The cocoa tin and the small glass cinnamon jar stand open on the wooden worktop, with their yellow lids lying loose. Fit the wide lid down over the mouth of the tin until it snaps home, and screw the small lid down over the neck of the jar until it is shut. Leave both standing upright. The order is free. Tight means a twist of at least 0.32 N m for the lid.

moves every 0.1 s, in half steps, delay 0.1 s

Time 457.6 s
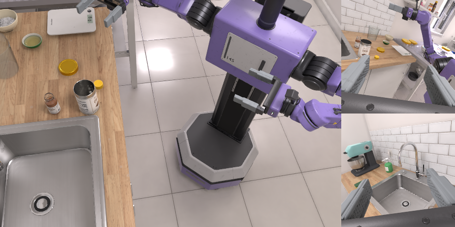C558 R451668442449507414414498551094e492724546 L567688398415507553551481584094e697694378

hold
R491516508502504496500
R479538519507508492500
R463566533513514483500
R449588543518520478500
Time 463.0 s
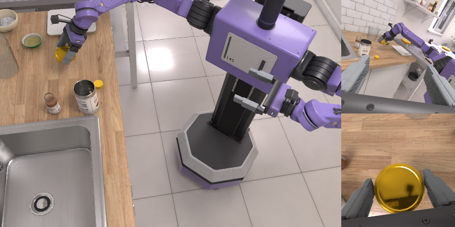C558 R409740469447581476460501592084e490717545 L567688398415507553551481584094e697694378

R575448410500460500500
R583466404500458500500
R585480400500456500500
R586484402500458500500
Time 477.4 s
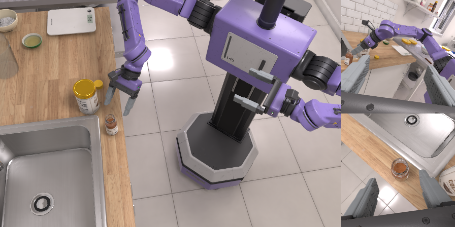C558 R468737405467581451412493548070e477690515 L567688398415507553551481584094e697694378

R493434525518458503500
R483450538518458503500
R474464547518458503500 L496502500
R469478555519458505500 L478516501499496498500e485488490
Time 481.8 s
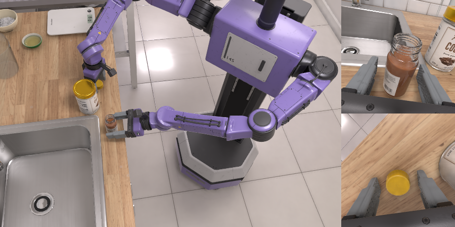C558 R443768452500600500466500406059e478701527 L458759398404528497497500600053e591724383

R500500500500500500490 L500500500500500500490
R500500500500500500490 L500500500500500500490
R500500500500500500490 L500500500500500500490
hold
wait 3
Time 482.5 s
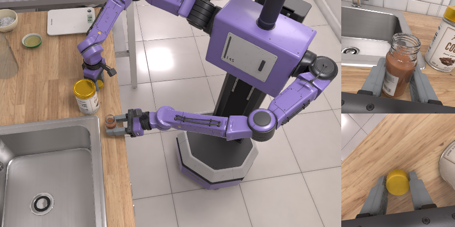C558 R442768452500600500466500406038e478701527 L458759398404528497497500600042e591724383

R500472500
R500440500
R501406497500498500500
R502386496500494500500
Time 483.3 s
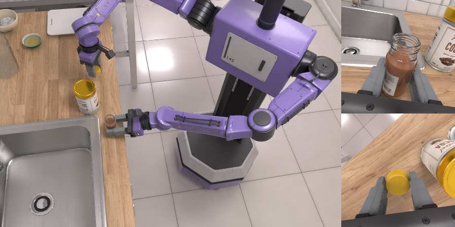C558 R443743450500600499471499404039e479695526 L458759398404528497497500600042e591724383

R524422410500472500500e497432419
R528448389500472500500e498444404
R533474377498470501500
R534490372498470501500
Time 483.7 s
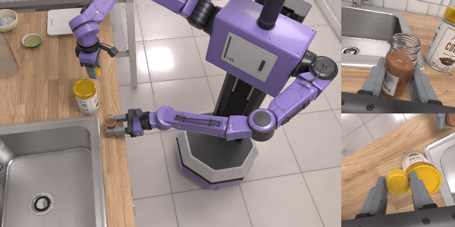C558 R447727434500600501489501401039e479682513 L458759398404528497497500600042e591724383

R534504372498472501500
R534516374497474499500
R531528385497476499500
R524536398498478501500
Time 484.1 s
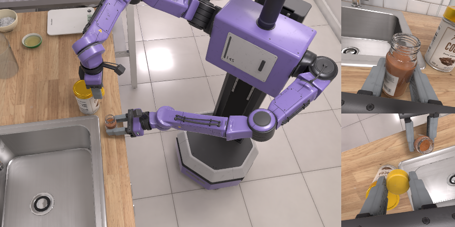C558 R453727412500600501506501400038e480677493 L458759398404528497497500600042e591724383

R518538420498484501500
R514536441498488501500
R508526465
hold
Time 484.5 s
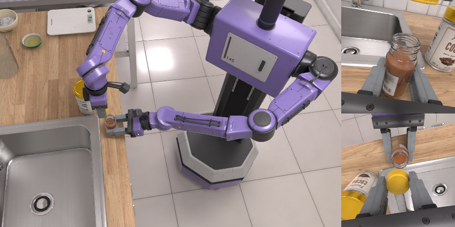C558 R457734398500600501516501401038e482679478 L458759398404528497497500600042e591724383

hold
hold
hold
hold
R510514501500500493500
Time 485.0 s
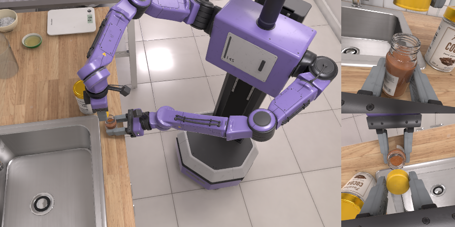C558 R457735397500600500517500401038e482680477 L458759398404528497497500600042e591724383

R521528504501498486500
R524536505503498482500
R520534502503500485500
R513526502
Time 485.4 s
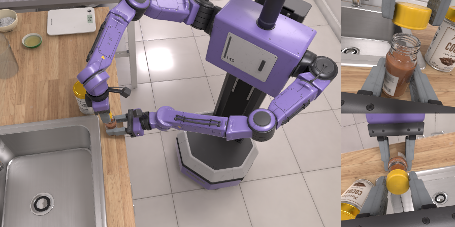C558 R460739398508600501517500402038e481682477 L458759398404528497497500600042e591724383

R507518500
R505510501
R505506501
R503506501500500504500
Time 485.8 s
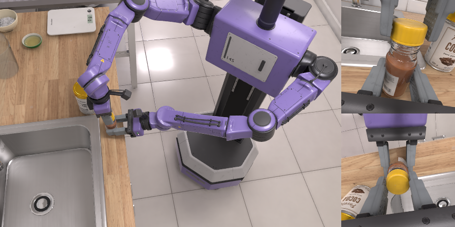C558 R461742398510599501517500401038e480684477 L458759398404528497497500600042e591724383

R503510501499500510500
R500512500497498515500
R500514500496500516500
R500514500498500513500
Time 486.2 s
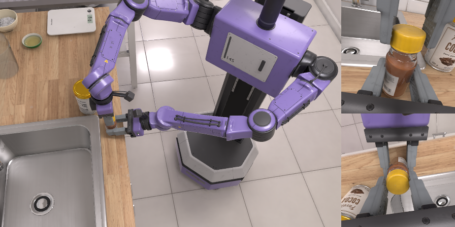C558 R461744398504600501517500402038e480684478 L458759398404528497497500600042e591724383

R500514500
hold
hold
hold
R498508501502544499500
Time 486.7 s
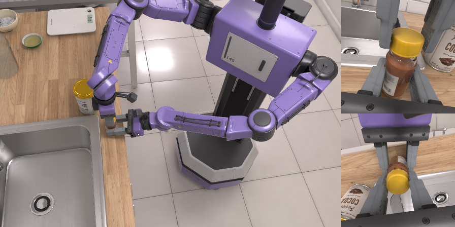C558 R462745398500600499517499402038e480683480 L458759398404527497497500600042e591724383

R498510501502590499500
R498510501502622499500
R499510503503632501500
R499510503503634501500
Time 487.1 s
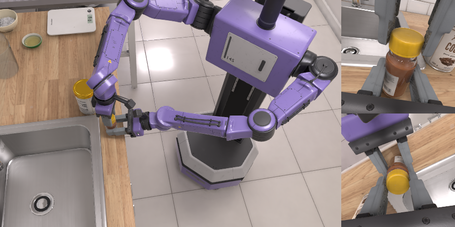C558 R462745398500600499476499403038e480684480 L458759398404528497497500600041e591724383

R501510502502636499500
R501510502502636499500
R501510502502636499500
R501510502502634499500
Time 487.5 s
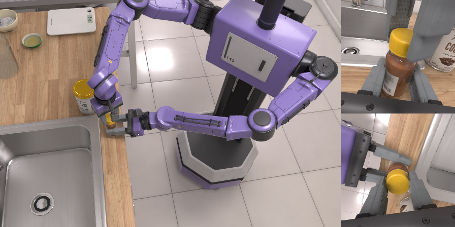C558 R462745398500600499413499450038e479684480 L458759398404528497497500600041e591724383

R501510502502634499500
R503510501501634497500
R503510501501636497500
R502510499501636497500
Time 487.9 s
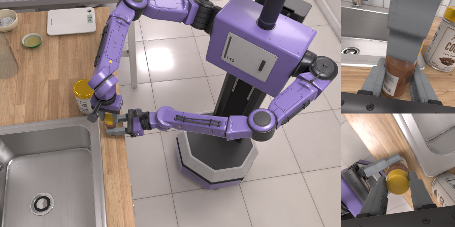C558 R462746398499600500404500529038e479685480 L458759398404527497497500600041e591724383

R502510499501634497500
R502510499499634498500
R502510499499634498500e494516501
R502510499499634498500e492520502
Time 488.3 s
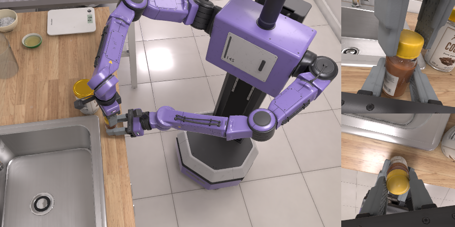C558 R462746398500600500455500589038e479685480 L458759398404527497497501600041e591724383

R501510497499636498500e494516501
R501510497499636498500
R501510497499636498500
R501510497500634500500
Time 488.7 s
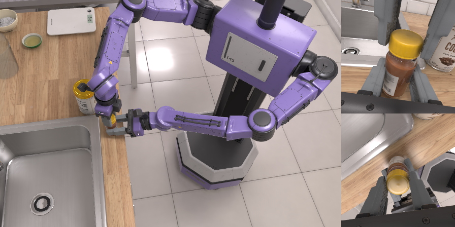C558 R462746398500600500534500594038e478687480 L458759398404527497497500600041e591724383

R499510498500632500500
R499510498498616501500
R499510498498598501500
R499510498500578500500 L500500500
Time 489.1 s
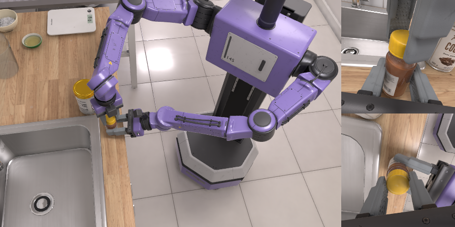C558 R462746398500600500590500543038e478688480 L458759398404527498498500600042e591724383

R499510498500564500500
R496510498500542500500
hold
hold
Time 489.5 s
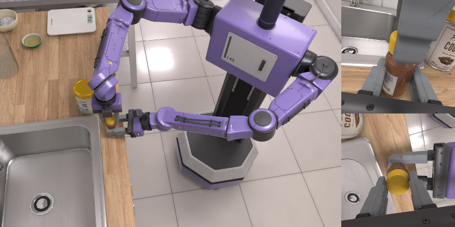C558 R462746398500600500600500507038e478689480 L459759398404528499499500600041e591723383

R497510499
R499510498500508500500
hold
hold
R497510499500506500526
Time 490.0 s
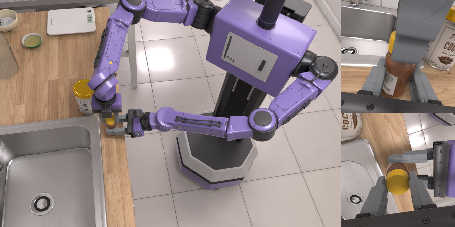C558 R462746398500600500600500505038e478689480 L459759398404528500500500600041e591723383

hold
hold
hold
L502500499500500500529
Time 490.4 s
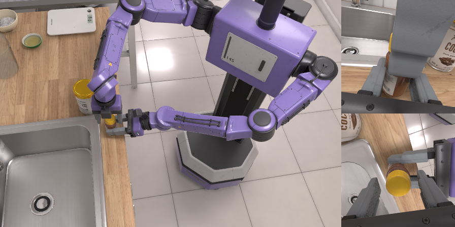C558 R462747398500600500600500503064e478690480 L458759398404528497497500600041e591723383

hold
hold
L500500500
R502496499
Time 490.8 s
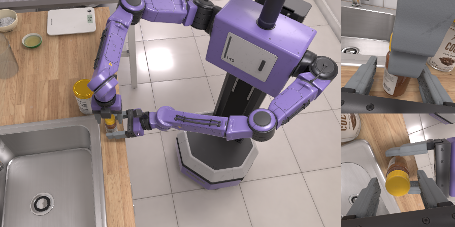C558 R462747398500600500600500502064e478690480 L458759398404528497497500600070e591723383

R503472501
R504450502500498500500 L504498500
R505448504500486504500 L522494501
R504460507503472510500 L545486502
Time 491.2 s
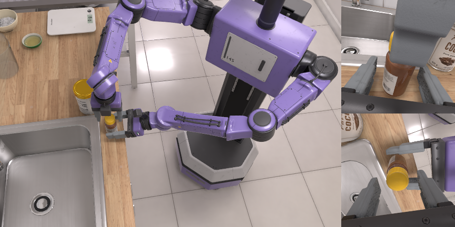C558 R462742398500600500600500503064e478688480 L459759398404528497497500600070e591723383

R505474509506464515500 L570478501
R504482507506460515500 L588472500
R504484507506458515500 L598468501
R504486507508458514500 L601464504
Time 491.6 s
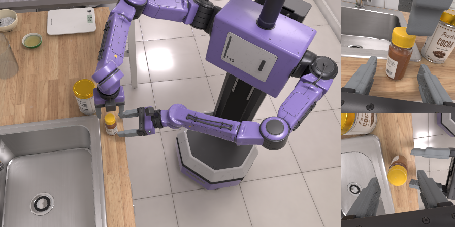C558 R463737399492600502597508524064e479684481 L471755398404528497497500600070e599721374

R503486510507458517500 L597464504
R505486509507458517500 L590466504
R505488509506458515500 L578470503
R505488509506460515500 L564474502
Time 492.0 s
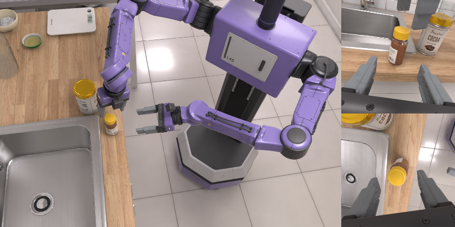C558 R463735401481598503586515549064e480681482 L488749399404528497497500600070e613717364

R505490509506460515500 L540484502
R505490509506460515500
R507492508506458515500
R506490506506458515500
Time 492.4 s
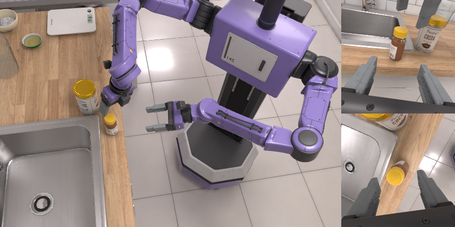C558 R464733402472596501570520569064e480679485 L494746399404528497497500600070e619714361

R507492508506458515500 L502500499
R507492508506460515500 L502500499
R508492507506458515500
R508492507508458514500
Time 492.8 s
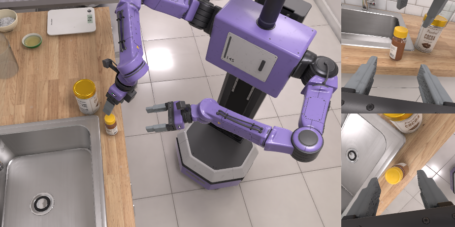C558 R465732403464593496548522585064e480677489 L495746399404528497497500600070e620714361

R508494507506458515500
R508496507506460515500
R508494507506460515500
R508494507506458515500
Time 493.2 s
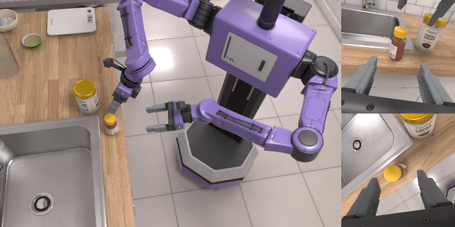C558 R467731404457590489523522595064e480676493 L494746399404528497497500600070e620714361

R508494507506458515500
R509496508506458515506
R509496508506460515500
R511496507506460515500
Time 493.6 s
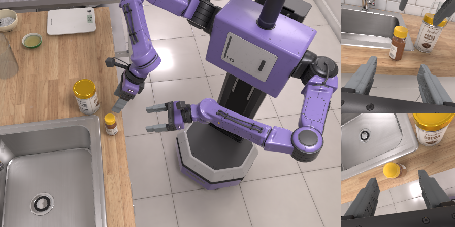C558 R468730406453586481496519598070e480676498 L494746399404528497497500600070e620714361

R513498506506460515500
R511500507506458515500
R510504506506458515500
R510506506506458515500
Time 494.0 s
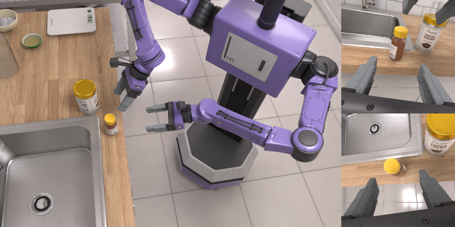C558 R470730407451583473470513594070e480677503 L495746399404528497497500600070e620714361

R508510502506458515500
R504514500506458515500
R500518496506460515500
R498520492506462515500
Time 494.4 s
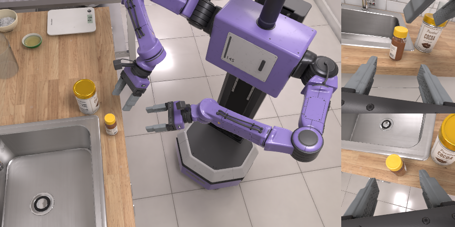C558 R471732407452580463446506584070e479680508 L495746399404528497497500600070e620714361

R491528489504472511500
R488534486503482505500
R490526490501492502500
hold
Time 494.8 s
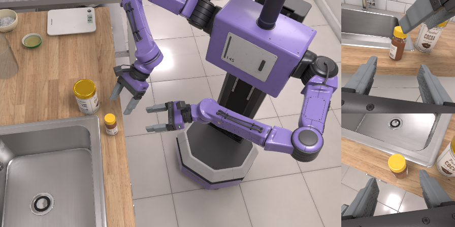C558 R470737405454578458433500574070e478683510 L494746399404528497497500600070e620714361

hold
hold
hold
hold
R491522492
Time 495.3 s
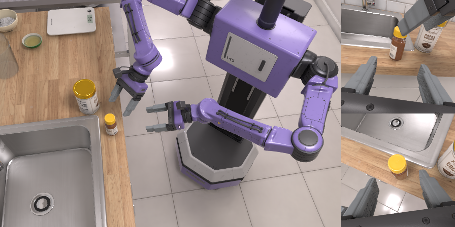C558 R469737405454578457432500573070e478683510 L495746399404528497497500600070e620714361

R480544481
R472564475
R467572471
R466570469
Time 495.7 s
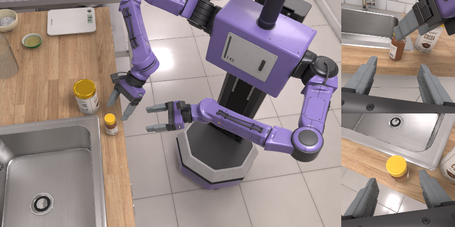C558 R467743402454578457432500574070e477685507 L495746399404528497497500600070e620714361

R467566471
R473554474498500501500
R479542480
R489524488
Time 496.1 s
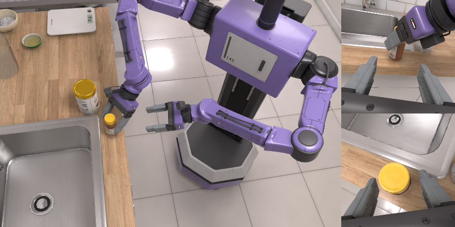C558 R461755397454578458432500574070e475687500 L494746399404528497497500600070e620714361

hold
hold
hold
R500500500500500500460
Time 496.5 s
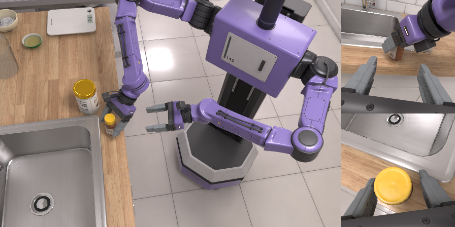C558 R459758396453578457433500574070e475688498 L494746399404528497497500600070e620714361

R499500498500500500460
R500500500500500500460
R500500500500500500490
R500500500500500500490
R500500500500500500490
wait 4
R500476500
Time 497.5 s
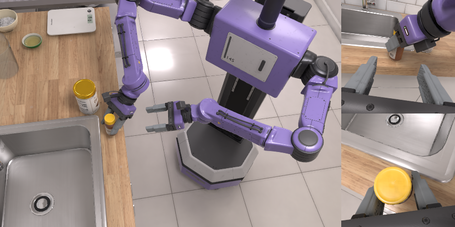C558 R459758396453577457432500574046e475689498 L494746399404528497497500600070e620714361

R497452502
R490420503500496500500
R482402508500492500500
R472390512500486500500
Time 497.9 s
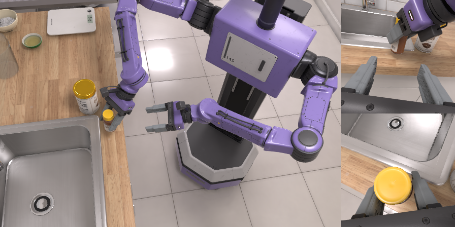C558 R458750396454578457432500573046e476687500 L494746399404528497497500600070e620714361

R462386515500484500500
R450390517500482500500
R439400522500482500500
R422420529500480500500
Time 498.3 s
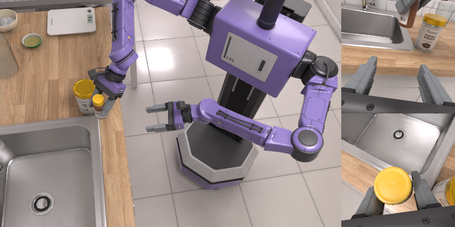C558 R451730399459578452425500566046e477684508 L494746399404528497497500600070e620714361

R409440534500480500500
R396462539500478500500
R391482542499478503500
R389502543499478503500
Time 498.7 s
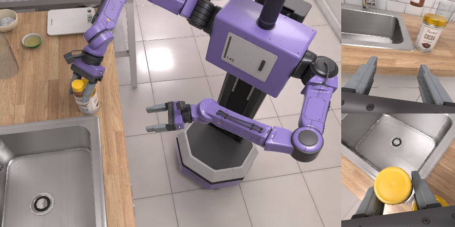C558 R435720405466578448417501556046e478685513 L494746399404528497497500600070e620714361

R392518541499480503500
R400540539500480500500
R412562535500480500500
R428586528500480500500
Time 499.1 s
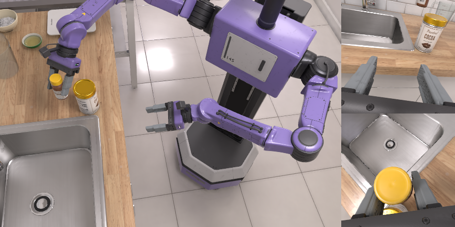C558 R416725412473578444410501544046e476689514 L494746399404528497497500600070e620714361

R444600523499482503500
R457606518499482503500
R465604516499484503500
R475594512500488500500
